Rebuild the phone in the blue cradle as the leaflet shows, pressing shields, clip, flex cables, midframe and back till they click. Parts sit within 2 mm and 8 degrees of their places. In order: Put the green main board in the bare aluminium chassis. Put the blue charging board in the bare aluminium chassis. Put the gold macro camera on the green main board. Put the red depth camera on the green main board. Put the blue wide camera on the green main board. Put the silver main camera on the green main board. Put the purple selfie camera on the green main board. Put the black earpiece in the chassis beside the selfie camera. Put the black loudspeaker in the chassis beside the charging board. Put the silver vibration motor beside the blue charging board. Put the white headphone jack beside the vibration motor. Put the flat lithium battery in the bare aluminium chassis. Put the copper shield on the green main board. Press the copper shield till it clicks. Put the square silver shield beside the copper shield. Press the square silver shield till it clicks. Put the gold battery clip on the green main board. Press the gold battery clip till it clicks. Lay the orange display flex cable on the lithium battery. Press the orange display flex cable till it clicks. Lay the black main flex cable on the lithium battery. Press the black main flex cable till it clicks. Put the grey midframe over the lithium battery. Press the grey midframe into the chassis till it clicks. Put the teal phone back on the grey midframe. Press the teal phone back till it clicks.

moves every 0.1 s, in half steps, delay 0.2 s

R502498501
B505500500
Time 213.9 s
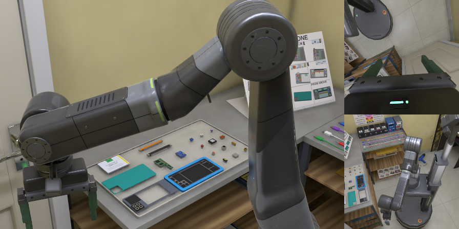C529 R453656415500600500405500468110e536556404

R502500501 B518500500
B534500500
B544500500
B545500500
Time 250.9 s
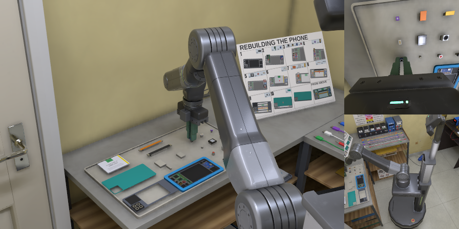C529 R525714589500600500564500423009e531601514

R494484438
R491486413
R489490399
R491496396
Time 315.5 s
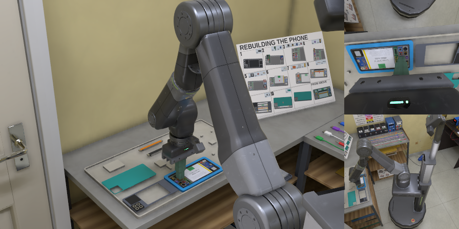C529 R513715532500600500424500435000e522576486

R501510498
R501514498
R501516498
R501516498
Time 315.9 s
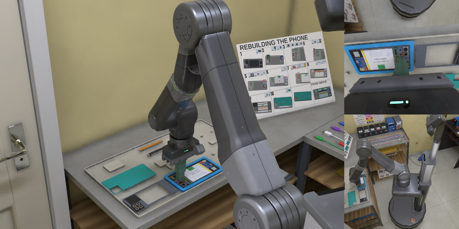C529 R513716532500600500424500435000e522577487

hold
hold
R501506498
R501498498
R501492498
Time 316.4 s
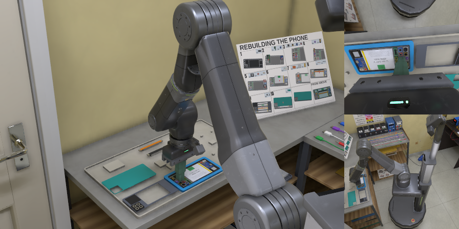C529 R513716532500600500424500435000e522577487

R503488499
R513482505
R525480514500502500525
R546482531
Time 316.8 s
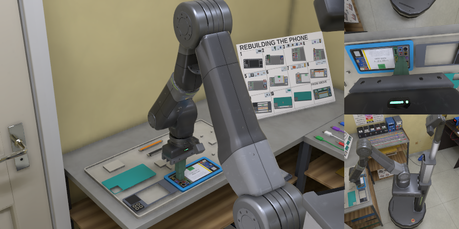C529 R514715532500600500424500435000e523576486

R564488544
R577492551
R580496553
R580498553
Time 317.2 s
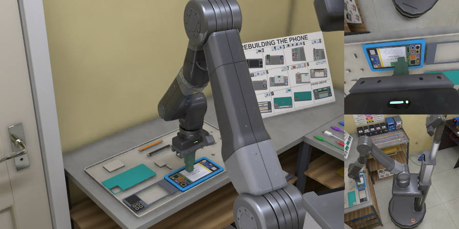C529 R525711540500600500423500436001e531576490

R580498553
R579500552
R578500554
R577502551
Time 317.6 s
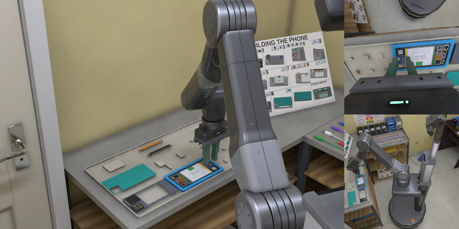C529 R542711552500600500423499436025e541579497

R572504547
R553508535
R531508520
R512504507
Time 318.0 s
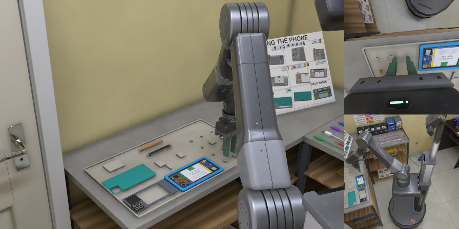C529 R558712564500600500423499436025e550584504

hold
hold
hold
hold
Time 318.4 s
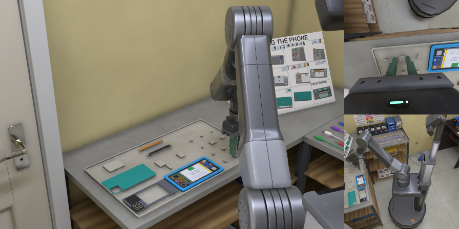C529 R561713565500600500423500436025e550585505

hold
R501506498
R500514500
R498514499
R499508497
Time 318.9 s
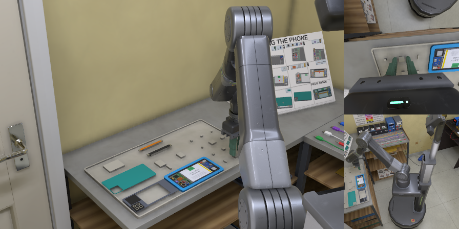C529 R561715566500600500423500436025e550586506

hold
hold
R499498497502498501489
hold
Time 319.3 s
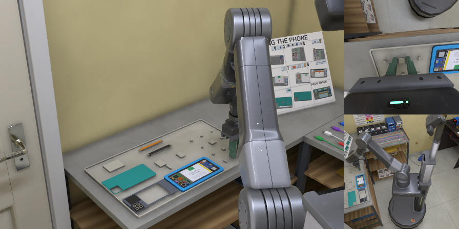C529 R561716566500600500423500436025e550587506

R501498498500500500500
hold
hold
hold
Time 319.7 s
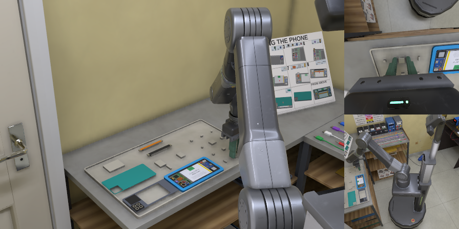C529 R561716566500600500424500435016e550586506

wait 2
R499494497
R497488497
R488482491
R476480484
R451482471
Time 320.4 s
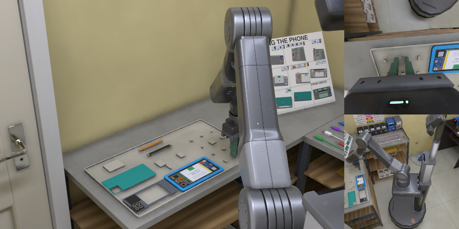C529 R561714565500600500424500435016e550585505

R430486458
R420492452
R418496451
R416498451
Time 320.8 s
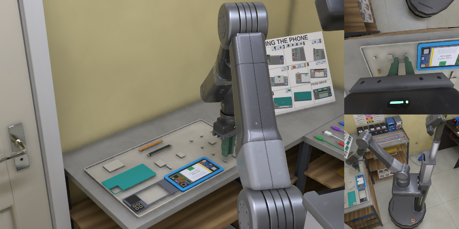C529 R549711558500600500424500435016e542580499

R417498449
R417500449
R417500449
R420504452
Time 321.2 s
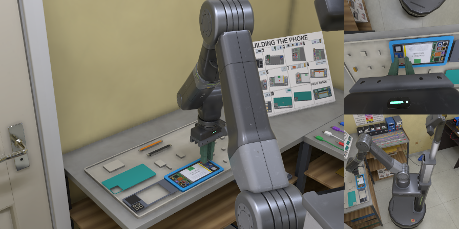C529 R531711548500600500424500435016e532577492

R427508455
R446514466
R467518479
R487512491
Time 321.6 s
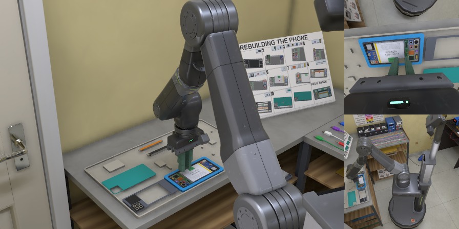C529 R514712538500600500424501435016e523577487

R497502497
hold
hold
R501498498
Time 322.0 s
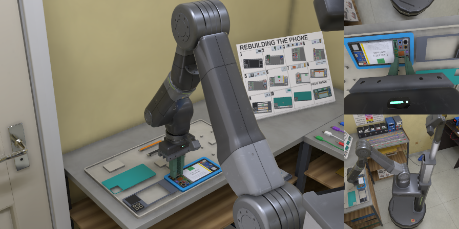C529 R511715536500600500424500435016e521578487

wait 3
R501502498
R501504498
R501504498
R501504498500500500506
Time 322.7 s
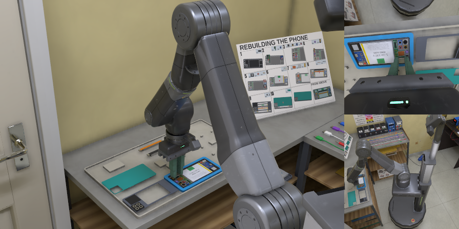C529 R511715536500600500424500435016e521578487

hold
hold
hold
hold
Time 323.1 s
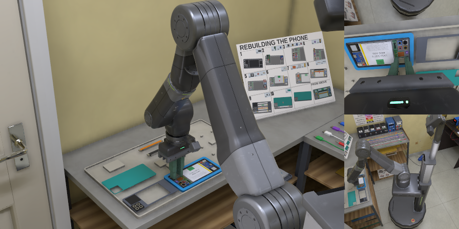C529 R511716536500600500424500435016e521578488

hold
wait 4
R500494500
R501490498
hold
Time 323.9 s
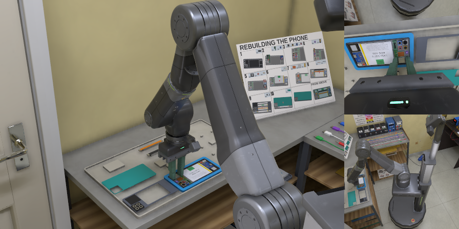C529 R511716536500600500424500435022e521578488

hold
R500500500500502500478
hold
R501498498500500500500
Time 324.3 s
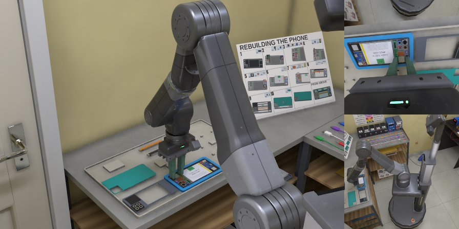C529 R511715536500600500424500435022e521578487

hold
hold
hold
hold
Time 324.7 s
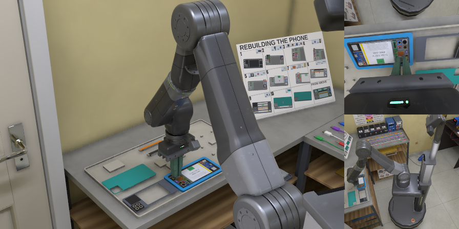C529 R510715536500600500423500436000e521578487

R501504498
R501508498
R501510498
R501510498
R503514499
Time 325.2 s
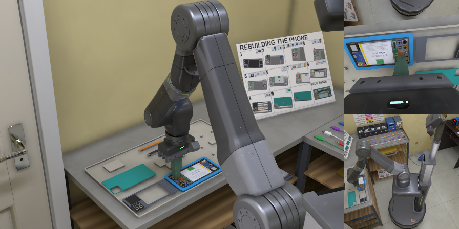C529 R510716536500600500423500436000e521578488

R503518499
hold
hold
hold
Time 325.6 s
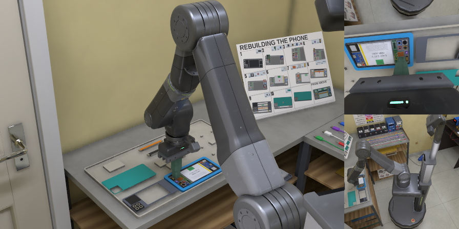C529 R510716536500600500423500436000e521579488

R501508498
R501498498
R501492498
R503488499
R510482506
